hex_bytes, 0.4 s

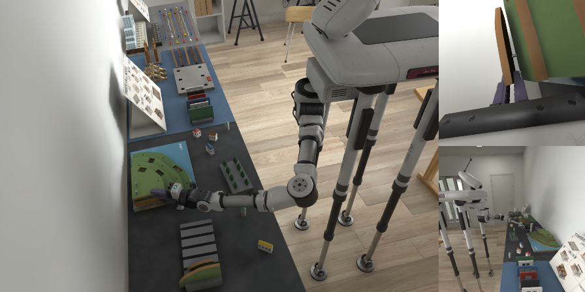R -342 1012 841, -95 7 30, 6 100 -2, 9. Base. Camera 1084, -5 68 73, 100 8 0

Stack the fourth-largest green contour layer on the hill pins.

8038017F7800800800C7F800800800
